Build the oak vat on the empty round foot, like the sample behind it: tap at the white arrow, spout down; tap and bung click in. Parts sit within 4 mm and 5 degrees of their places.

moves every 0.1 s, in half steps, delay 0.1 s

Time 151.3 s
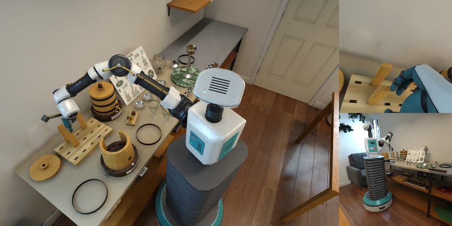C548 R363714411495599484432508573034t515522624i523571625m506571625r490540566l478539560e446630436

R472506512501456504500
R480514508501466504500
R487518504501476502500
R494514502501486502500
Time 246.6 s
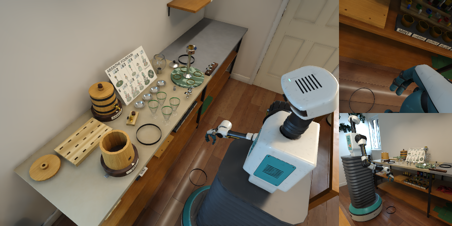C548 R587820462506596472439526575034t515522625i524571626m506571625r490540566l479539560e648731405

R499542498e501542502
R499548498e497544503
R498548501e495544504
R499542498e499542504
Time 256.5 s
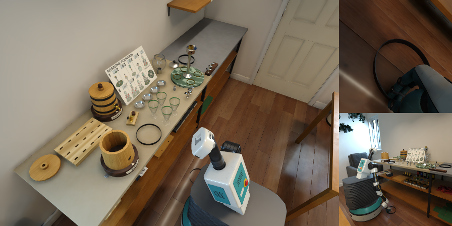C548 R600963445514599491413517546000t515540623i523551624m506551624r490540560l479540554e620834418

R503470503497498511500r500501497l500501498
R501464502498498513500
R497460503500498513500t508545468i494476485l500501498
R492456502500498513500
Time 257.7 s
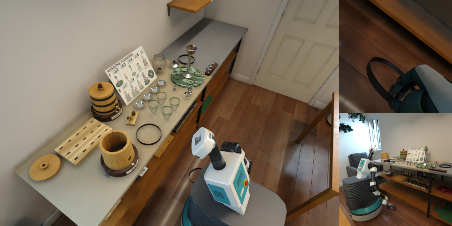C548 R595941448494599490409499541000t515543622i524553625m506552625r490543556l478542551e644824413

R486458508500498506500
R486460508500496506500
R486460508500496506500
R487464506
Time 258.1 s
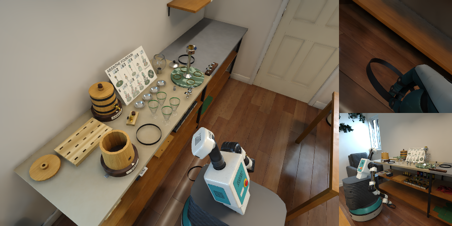C548 R592935449490599489408495539000t515543622i523553625m506552625r490543556l478542551e648821414

R490476503
R496488501501500502500
Rt507540473m498474481
hold
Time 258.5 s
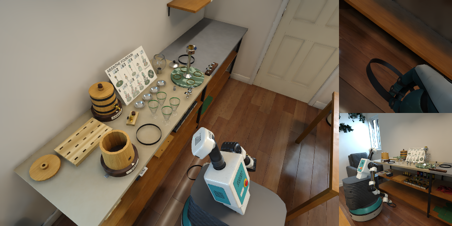C548 R591931450489599489408494539000t515543622i523553625m506552625r490543556l478542551e650819414

hold
R496488501501500502500e498494501
R492474502e496484499
R492458502e495468497
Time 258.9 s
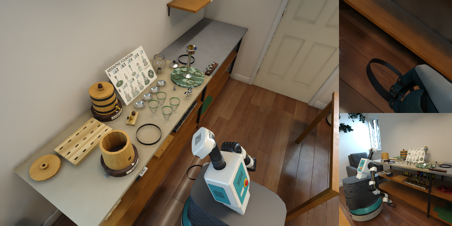C548 R590929451488599489408493538000t515543622i523553625m506552625r490543556l478542551e650818415

R496448501501500502500e496460495
R496438501e502452493
R496440501e502454491
R498448499e498458492
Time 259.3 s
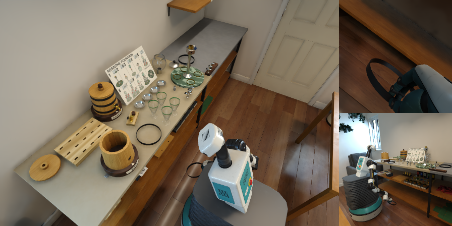C548 R589919451488599489408493538000t515543622i523553625m506552625r490543556l478542551e650811414

R501454498e496460495
R501454498t507540474i493472483m497474480e496458495
R499456498e493460496
R499456498e493458496
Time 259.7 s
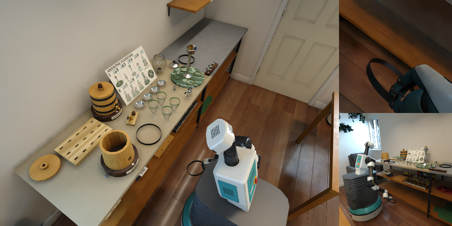C548 R589909451488599489408493539000t515543622i523553625m506552625r490543556l478542551e649800412

R501454498e493458498
R501452498e497456497
R501454498e495458497
R503456497e495458497
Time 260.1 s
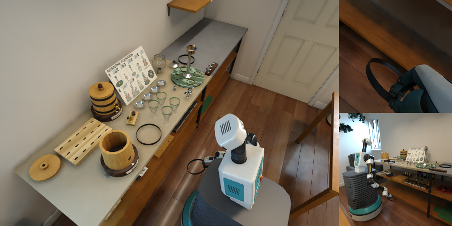C548 R589902451488599489408493538000t515543622i523552625m507552625r490543556l478542551e649793411

R503456497e493458498
R503458497e493458498
R503462497e489460499
R505474496499500498500e484466503
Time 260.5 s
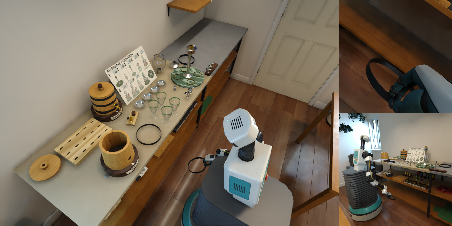C548 R590894451488599489408493539000t515543622i523552625m507552625r490543556l478542551e648785411

R505486496e488482502
Rt507540474m497473479
hold
R498494501
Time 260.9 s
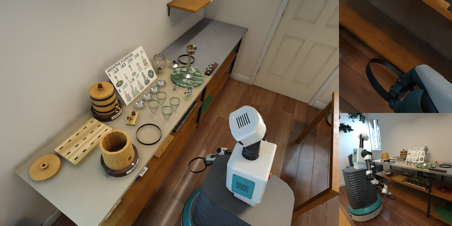C548 R591892450489599489408494539000t515543622i523552625m506552625r490543556l478542551e645780411

hold
R502494499
R518500499504494493500
R539510499508488485500
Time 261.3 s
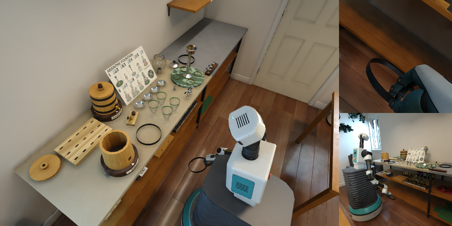C548 R592893450491599489407495537000t515543622i523552625m506552625r490543556l478542551e646780411

R559516501510482478500
R572520503513478473500
R576518504514476469500t507539475
R576514504514476469500
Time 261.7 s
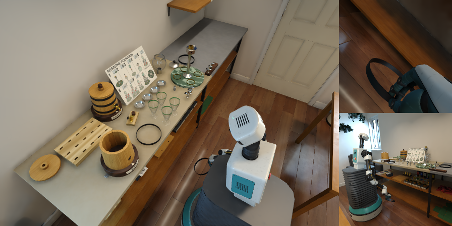C548 R607897451510599497403510524000t515542622i523552625m506552625r490543556l478542551e647780409

R575510507514476469500
R576508508514476469500
R572502512514476469500
R571498512514474469500
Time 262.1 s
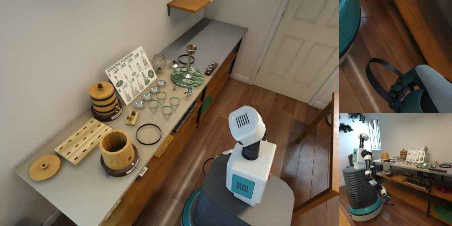C548 R623899454531594510405530509000t515542622i523552625m506552625r490543556l478542551e648780407

R567496513512474469500
R565494514512474469500
R562490517514474469500m497472478
R559488516514472469500
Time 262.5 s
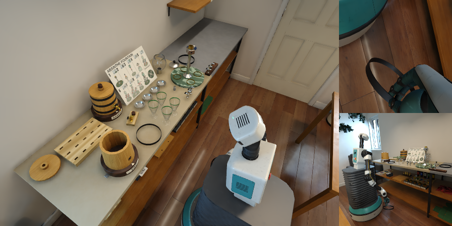C548 R636899457546586523412548497000t515542622i523552625m506552625r490543556l478542551e649780406

R553484517512472471500
R551482516512472471500
R547480517512472471500
R540480515512472471500
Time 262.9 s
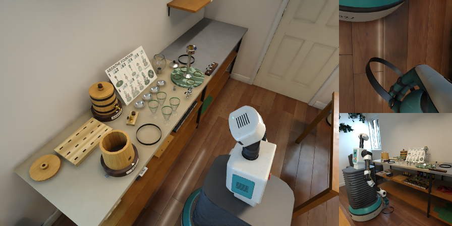C548 R647896461557572540426566486000t515542622i523552625m506552625r490543556l478542551e650779405

R534478517513472473500
R534478515513472473500t507538476i493472482m497472477
R530476516511470474500
R525476513510468472500
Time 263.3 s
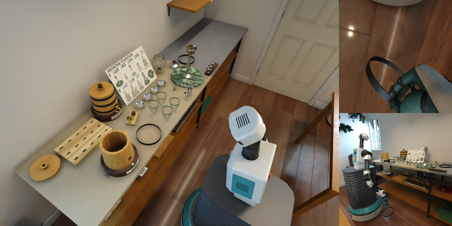C548 R655891466559555559446581478000t515542622i523552625m506552625r490543556l478542551e651779402

R519476513511468474500
R514476511511468474500
R509476510511468476500
R508478506511468476500
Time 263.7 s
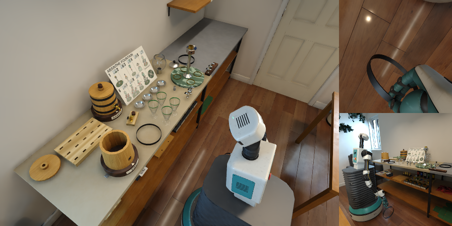C548 R658886469553540575468591474000t515542622i523552625m506551625r490543556l478542551e653779400

R503480503510466476500
R499482502508466477500
R494482500508464479500
R491484497508464479500
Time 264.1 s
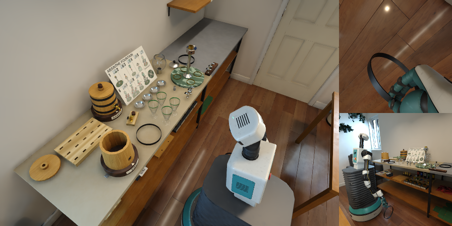C548 R658883470538527588489596475000t515542622i523552625m506551624r490543556l478542551e653778399

R491486490508464479500
R486488489507464481500
R488492489506470484500
R489494491503476489500
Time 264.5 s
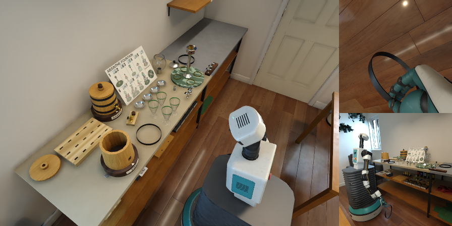C548 R655881469521520596506597479000t515541623i523551625m506551624r490543556l478542551e654778397

R492494494502486493500
Rt507540475
hold
hold
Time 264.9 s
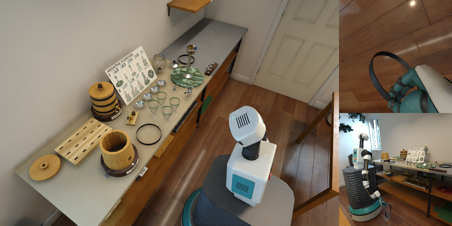C548 R654880468513518598512597481000t515541623i523551625m506551624r490543556l478542551e655777396

B500501502
B501504507
B501509517
B502515527
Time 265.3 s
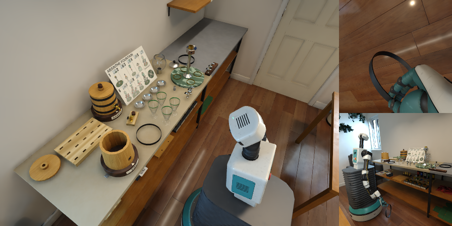C548 R650881468511518598512597481000t515541623i523551624m506551624r490543556l478542551e653777396

B502520537
R499496498 B503525545
B503529553
B503533561
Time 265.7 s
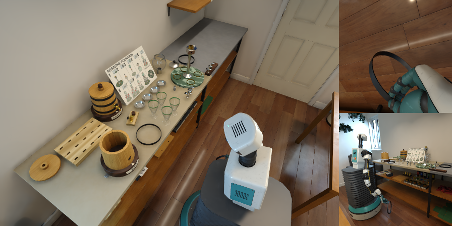C548 R629881465499518598515597483000t515541623i523551624m506551624r490543556l478542551e640777394

B503536568
B503539574
B503541577
B503544582
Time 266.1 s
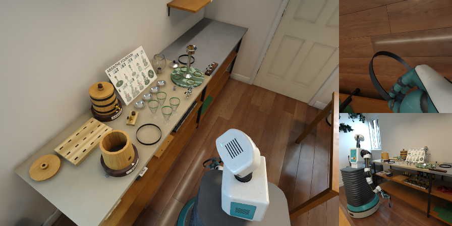C548 R595881455479518596518597486000t515541623i523551624m506551624r490543556l478542551e621777388

B503545584
B503546586
B504546586
B504545584
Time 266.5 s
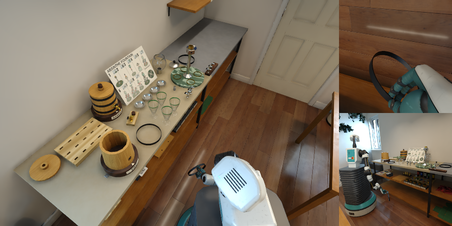C548 R559880434456518588521597491000t515541623i523551624m506551624r490543556l478542551e600777375

B503545583
B503542578
B503540574
B503537568
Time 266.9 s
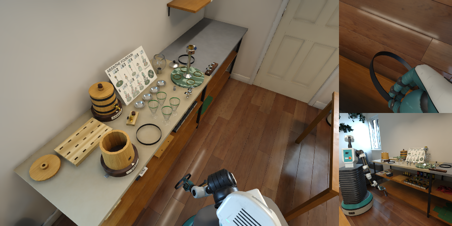C548 R534880410439518578522597495000t515541623i523551624m506551624r490543556l478542551e587778363

B503533562
B503529555
B502525547
B502521538
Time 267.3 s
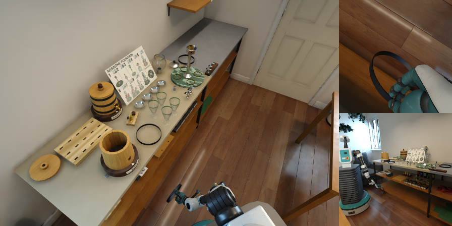C548 R515881384426518565523597500000t515541623i523551624m506551624r490543556l478542551e575778345

B502515528
B502509518
B501504509
hold
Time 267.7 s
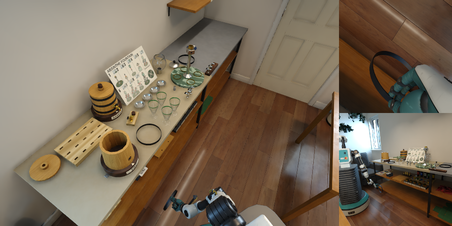C548 R510880375422518560523597501000t515541623i523551624m506551624r490543556l478542551e572778340

hold
hold
hold
R498474494504494507500
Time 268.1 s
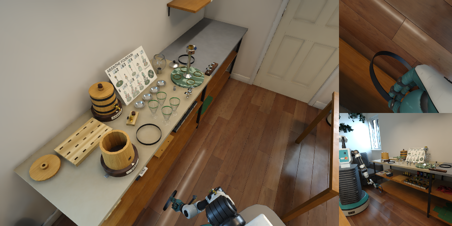C548 R510880375422518560523597501000t515541623i523551624m506551624r490543556l478542551e572777340

R496452493510488514500
R496430487512482519500
R494416481513480523500
R496410474514478525500
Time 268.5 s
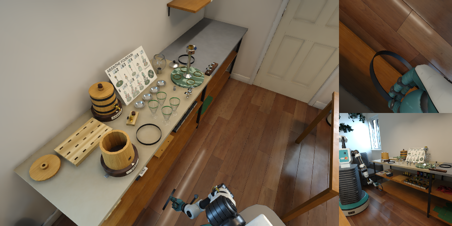C548 R509870373416507553513599508000t515541623i523551624m506550624r490543556l478542551e577774344

R498408471512478526500
R498412467510480526500
R500412466508482527500
R504412463506482525500
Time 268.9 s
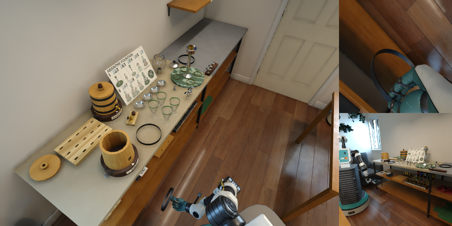C548 R508849365409485539491598516000t515541623i523551624m506550624r490543556l478542551e587764351

R507412462504482526500t507541474m497475480
R507412460504482526500
R509414460501482525500
R509414460501484525500
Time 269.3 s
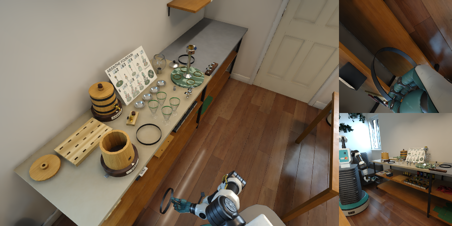C548 R510831357409469528472595515000t515541623i523551624m506550624r490543556l478542551e593756356

R509416460501484525500
R502414460499484525500
R496414459498486528500
R483416459499486530500
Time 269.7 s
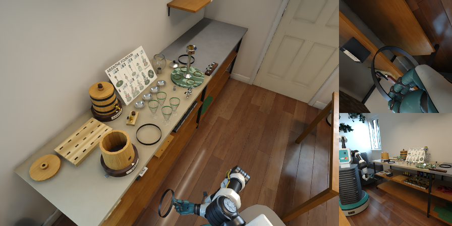C548 R511816350412456520457590511000t515540623i523551624m506550624r490543556l478542551e596750359

R473420460499488532500
R464420463499488532500
R457422463498490534500
R454420464498490534500
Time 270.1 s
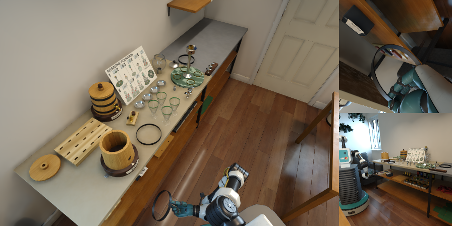C548 R504797341424436513436577504000t515540623i523550624m506550624r490543556l478542551e592748362

R456420465496492535500
R459418467496492537500
R461418468496492537500
R465416469496492537500
